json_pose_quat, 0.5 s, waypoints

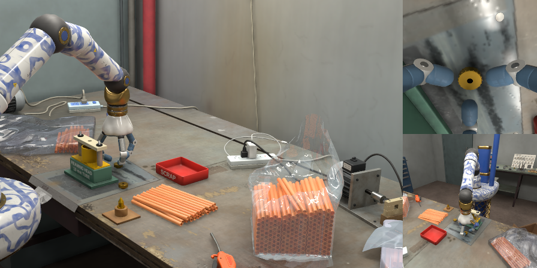R 590 226 20, 0 0 -100, 66 -75 0, 37, tips 0 -27 133, 23 13 132, -23 13 133. Base. Camera -387 -1312 718, 61 72 -32, 77 -64 2
{"arm": {"position": [0.590, 0.226, 0.020], "rotation": [0.000, -0.935, -0.354, 0.002], "gripper": 0.037, "thumb": [0.000, -0.027, 0.133], "index": [0.023, 0.013, 0.132], "middle": [-0.023, 0.013, 0.133]}, "base": [0.000, 0.000, 0.000]}

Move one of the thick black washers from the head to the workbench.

{"arm": {"position": [0.558, 0.234, 0.121], "rotation": [-0.003, -0.916, -0.401, 0.002], "thumb": [0.000, -0.026, 0.133]}}
